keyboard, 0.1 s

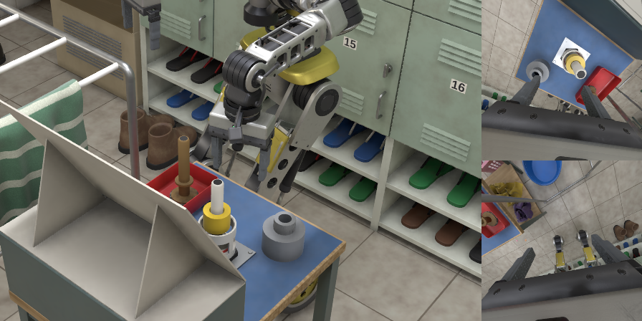R -197 901 1644, 0 100 0, -58 0 81, 110. L 32 926 1186, 0 100 0, -93 0 37, 80. Camera 1147, 2 61 79, 100 -4 0

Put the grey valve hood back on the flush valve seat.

L> d21 f5 w4
